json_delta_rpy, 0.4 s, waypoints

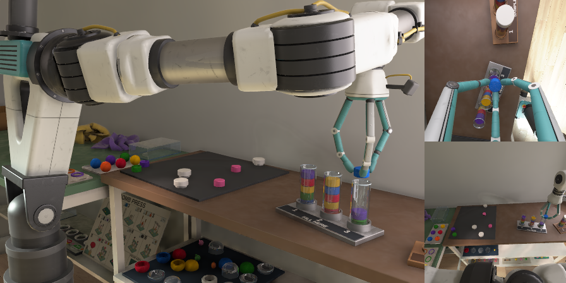R 512 -462 142, 0 0 -100, -95 31 0, 27, tips 0 -20 199, 17 11 200, -16 10 200. Base. Camera -293 -916 388, 64 73 -21, 75 -66 0

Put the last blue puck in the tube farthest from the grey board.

{"arm": {"position": {"x": 3.9, "y": 0.0, "z": -6.7}, "grip": 0.07, "thumb": {"thumb_x": 0.0, "thumb_y": 5.0, "thumb_z": -1.4}, "index": {"index_x": -6.3, "index_y": -3.7, "index_z": -1.6}, "middle": {"middle_x": 6.9, "middle_y": -3.5, "middle_z": -1.7}}, "base": {"forward": 0.1, "left": -0.2, "turn_left": 0.0}}
